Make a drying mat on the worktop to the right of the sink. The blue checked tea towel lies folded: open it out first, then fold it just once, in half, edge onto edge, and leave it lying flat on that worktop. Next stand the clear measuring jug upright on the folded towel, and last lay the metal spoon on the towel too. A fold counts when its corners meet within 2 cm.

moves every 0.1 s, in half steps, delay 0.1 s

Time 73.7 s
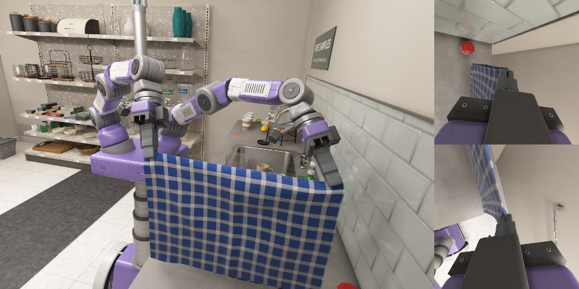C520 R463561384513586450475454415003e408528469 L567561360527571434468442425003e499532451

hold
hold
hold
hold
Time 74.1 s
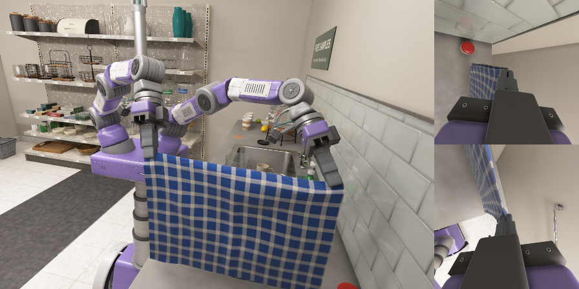C520 R463561384513586450475454415003e408528469 L567561360527571434468442425003e499532451

hold
hold
hold
hold
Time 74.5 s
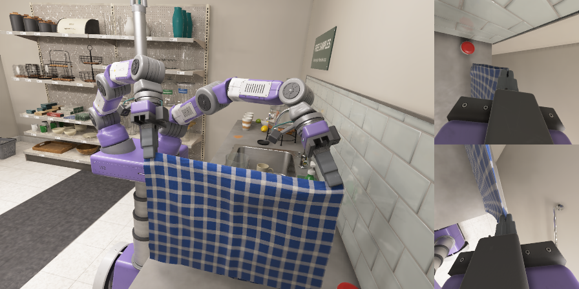C520 R463561384513586450475454415003e408528469 L567561360527571434468442425003e499532451

R515460559 L515460559
R530422618 L528422618
R533402649 L529400650
R523430609 L519428606
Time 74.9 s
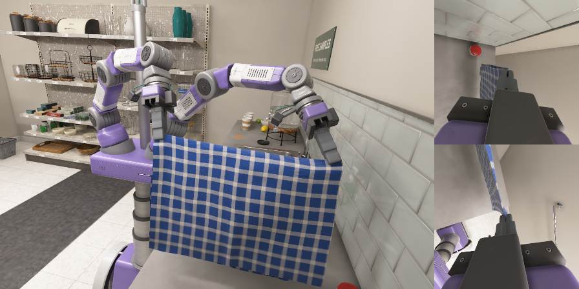C520 R467550400513586450475454415003e406517478 L571550376527570434468442425003e498521460

R506474525 L505476517
R497506467 L495508455
R495512457 L491512444
R495506471 L491504458
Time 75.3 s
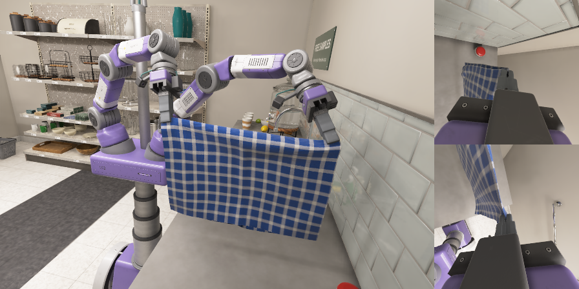C520 R468545404513586451475455414003e406513482 L571545378527571435469443424003e498518463

R494502477 L492500464
R493504468 L491504456
R494508463 L490508448
R495506469 L492506458
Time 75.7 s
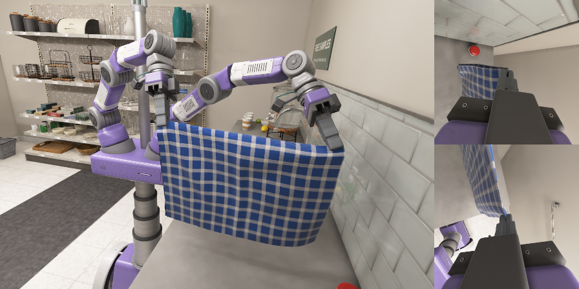C520 R467545399513586450475454415003e408517479 L569545371527571434469442425003e500525458

R501498496 L499498496
R505490521 L507490533
R503486531 L508484550e473442528
R503490529 L509488548
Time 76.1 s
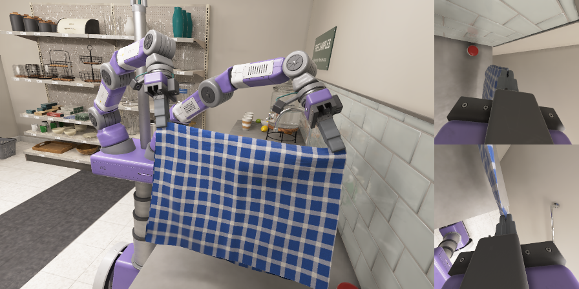C520 R467545400513586450475454415003e409519478 L570545372527570434468442425003e501527457

R506492525 L511492544
R508492528 L513494545
R507490530 L511490546
R505488529 L509488548
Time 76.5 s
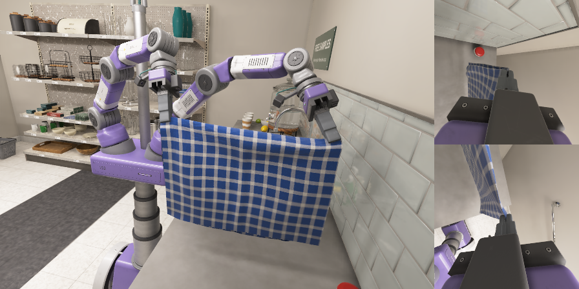C520 R469543406513586450475454415003e407514482 L572543382527571434468442425003e497518463

R506488527 L509490546
R506490525 L509490544
R506490527 L511490544
R505492529 L511490546
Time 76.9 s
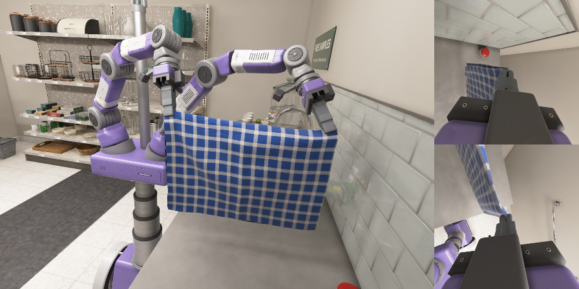C520 R470541412513586450475454415003e407511486 L574540392527570434468442425003e496512470

R506490527 L509490546
R505492521 L508492536
R502500502 L502500500
R497506481 L493508467
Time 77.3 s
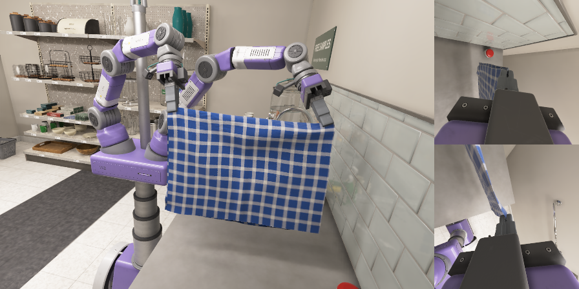C520 R471539417513586450475454415003e406509489 L576539401527570434468442425003e496509476

R493512468 L490512450
R493512468 L490510450
R494508473 L489508454
R494508475 L489508456
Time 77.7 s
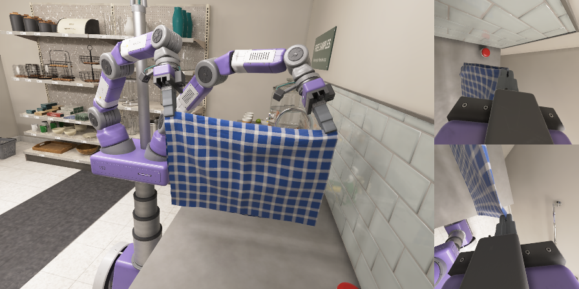C520 R470541410513586450475454415003e407512485 L573541389527571434468442425003e497513469

R492510472 L489510454
R493510470 L489510454
R493510470 L489510454
R494508473 L491508454
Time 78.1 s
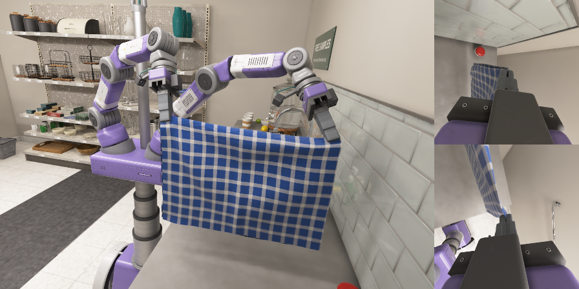C520 R468543404513586450475454415003e407514482 L571543380527571435469442425003e497517464

R494508473 L491508454
R494510473 L491510454
R494510473 L491508452
R497506483 L495506471
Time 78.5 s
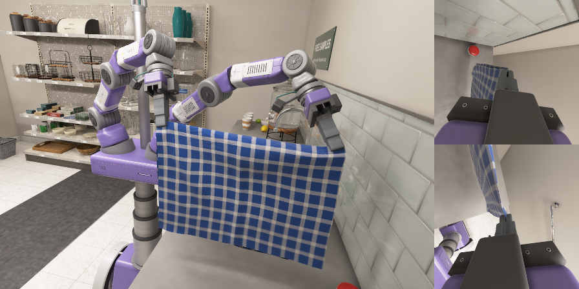C520 R467545398513586450475454415003e409520477 L569545369527571435469442425003e503531455

R501500504 L503500509
R504490525 L508488540
R503484533 L508484552
R505488529 L509488548
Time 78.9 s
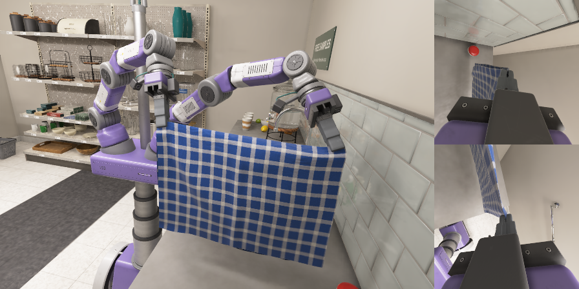C520 R467545400513586450475454415003e409518478 L570545373527570434468442425003e500526457

R508492526 L511492542
R508492526 L511494544
R505490529 L511490548
R505488529 L509488548
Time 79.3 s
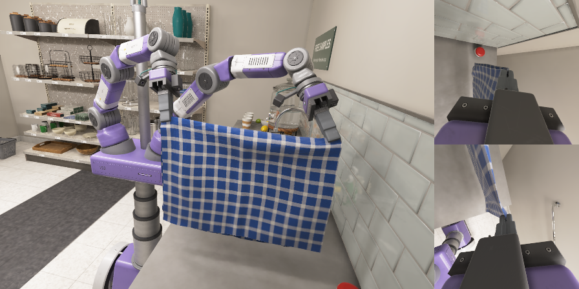C520 R469543406513586450475454415003e407514482 L572543383527570434468442425003e498517465

R506490527 L511490546
R506490525 L511492544
R508490528 L511490544
R505490529 L511488546
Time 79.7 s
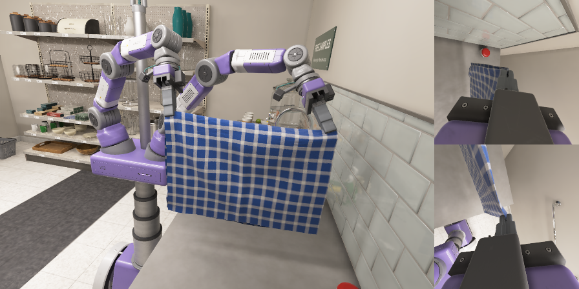C520 R470540412513586450475454415003e406511486 L574541393527570434468442425003e497512471

R506490527 L509490546
hold
R497504491 L498504486
R494510475 L492510458
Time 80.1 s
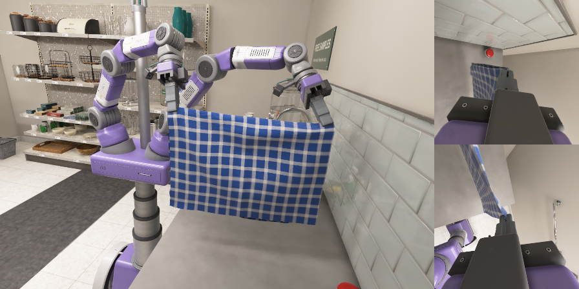C520 R471539417513586450475454415003e406509489 L576539400527570434468442425003e496509476

R493512468 L488512449
R495510471 L489508452
R494508473 L489508454
R494508473 L489510454
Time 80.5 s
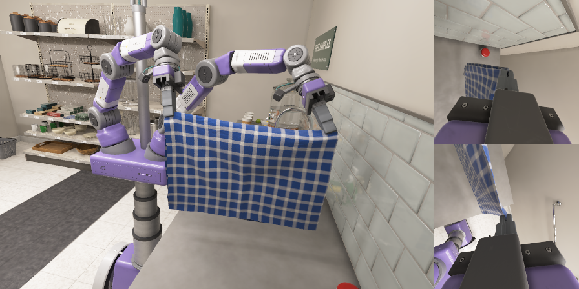C520 R470541410513586450475454415003e407511486 L573541390527571435469442425003e497512471

R492510472 L489510452
R493510470 L489510454
R494510473 L491508456
R494508475 L491508454
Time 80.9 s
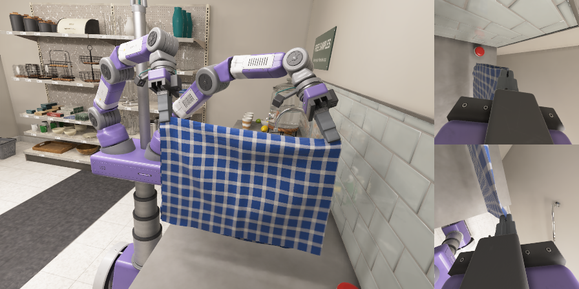C520 R468544404513586450475454415003e408515482 L571543379527571435468442425003e498518464

R494510473 L491510454
R493510470 L489508452
R494510473 L491508454
R499502492 L498504486
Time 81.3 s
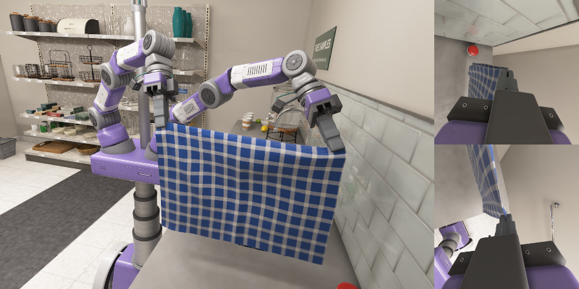C520 R467546398513586450475454415003e409519478 L569545369527571435469442425003e501528457

R504494515 L506496523
R503486531 L507484548
R503486533 L508484552e476450526
R508490528 L511490546e482462523
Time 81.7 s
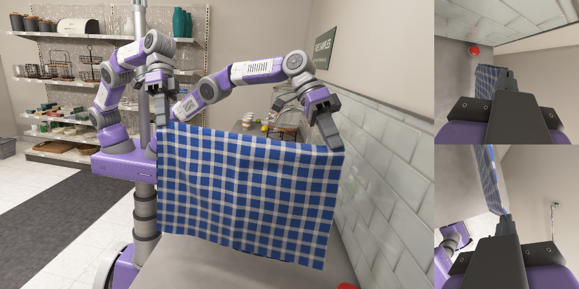C520 R467544401513586450475454415003e409518479 L570544374526570434468442425003e500524458

R508494524 L511494542e489466529
R506492525 L511492544
R505488529 L509488548
R505488529 L509488548
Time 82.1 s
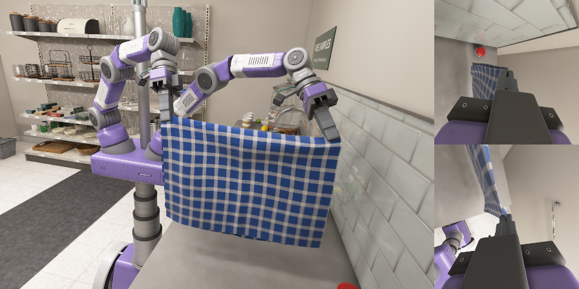C520 R469542407513586450475454415003e407514483 L572542384527570434468442425003e497517464

R506490527 L511490544
R508490526 L513492545
R508490528 L511492546
R505490529 L509490546
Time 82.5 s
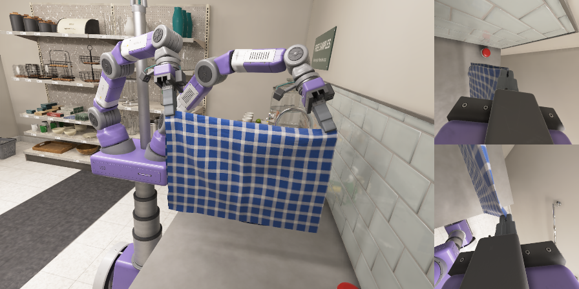C520 R471540414513586450475454415003e406510487 L575540395527570434468442425003e496511473

R504492525 L508490538
R497504491 L496504485
R489518452 L484520423
R485528429 L477528387
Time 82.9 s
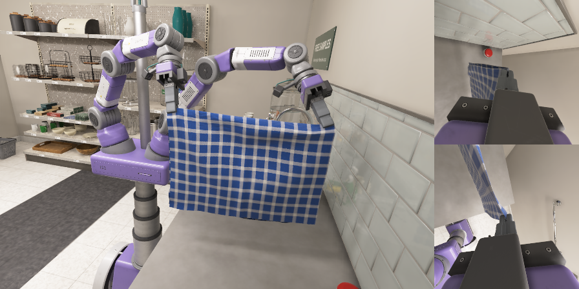C520 R470540414513586450475454415003e406509488 L575540396526570434468442425003e496510474

R485528427 L474528382
R486526435 L475524391
R488522460 L487522441
R493522483 L502524502
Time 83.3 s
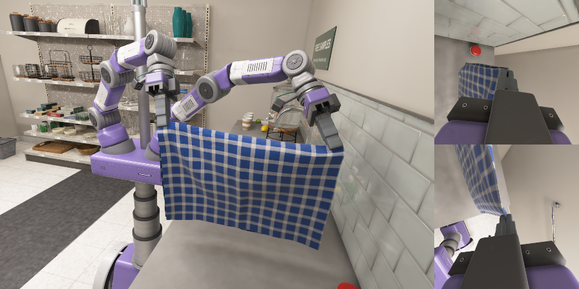C520 R467546399513586450475455415003e409518479 L569546372527571435469443424003e499523459

R492524487 L502520512
R490528474 L494526487
R489538454 L489538456
R489544442 L489546442
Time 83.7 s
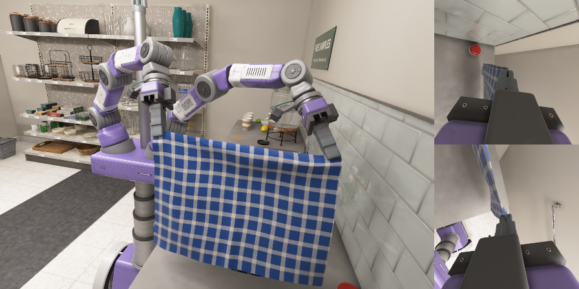C520 R465552394513586450475454415003e408519476 L569552371526570434468442425003e498523458

R488542449 L492542450
R489534466 L494534465
R493520483 L495520481
R497508493 L497508491
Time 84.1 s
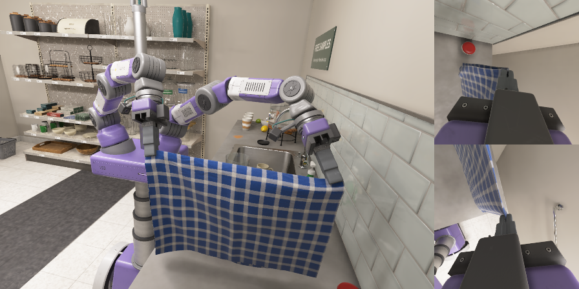C520 R463561385513586450475454415003e408527470 L567561361526571434468442425003e499532451

R498500498
hold
hold
hold
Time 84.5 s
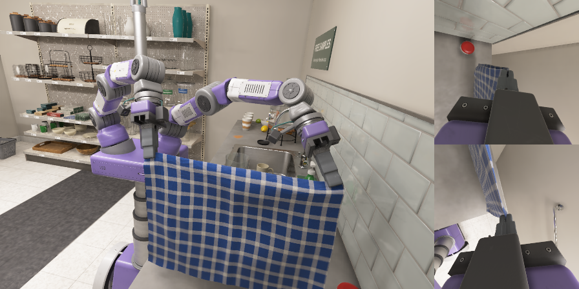C520 R463561384513586450475454415003e408528469 L567561360526571434468442425003e499532451

hold
hold
hold
hold
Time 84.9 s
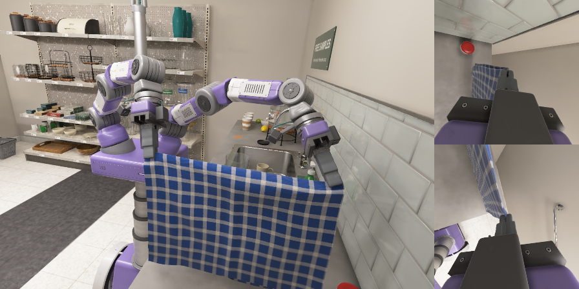C520 R463561384513586450475454415003e408528469 L567561360527571434468442425003e499532451

hold
hold
hold
hold
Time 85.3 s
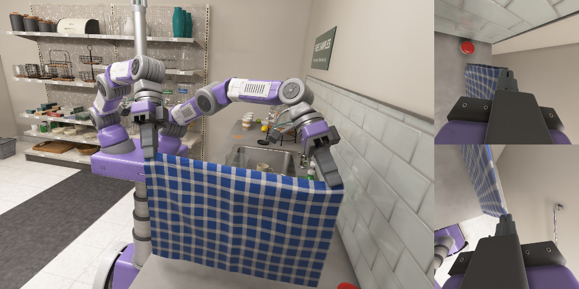C520 R463561384513586450475454415003e408528469 L567561360527571434468442425003e499532451

hold
hold
hold
hold
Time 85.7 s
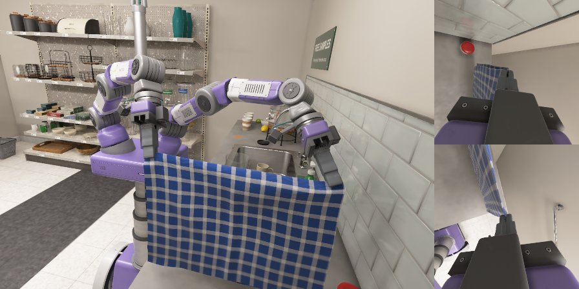C520 R463561384513586450475454415003e408528469 L567561360527571434468442425003e499532451

hold
hold
hold
hold
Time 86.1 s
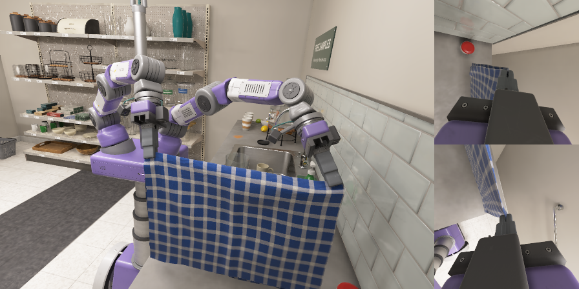C520 R463561384513586450475454415003e408528469 L567561360527571434468442425003e499532451

hold
hold
hold
hold
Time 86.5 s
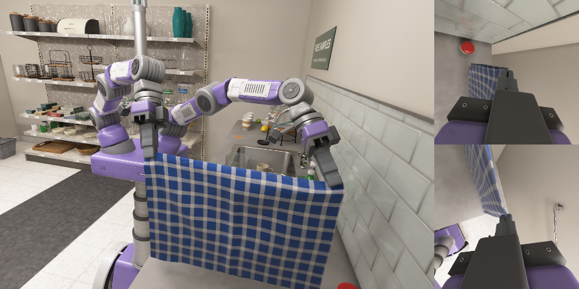C520 R463561384513586450475454415003e408528469 L567561360527571434468442425003e499532451

hold
hold
hold
hold
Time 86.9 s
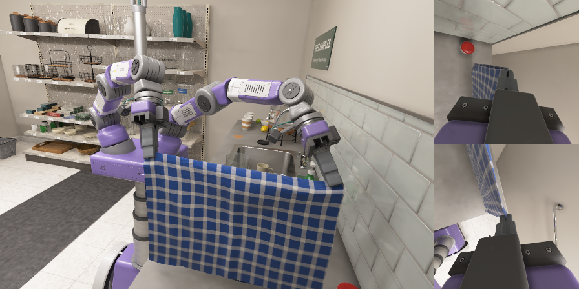C520 R463561384513586450475454415003e408528469 L567561360527571434468442425003e499532451

hold
hold
hold
hold
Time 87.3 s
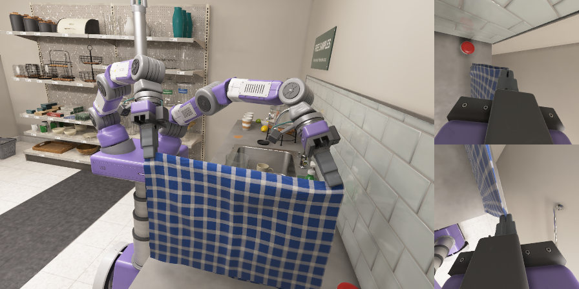C520 R463561384513586450475454415003e408528469 L567561360527571434468442425003e499532451

hold
hold
hold
hold
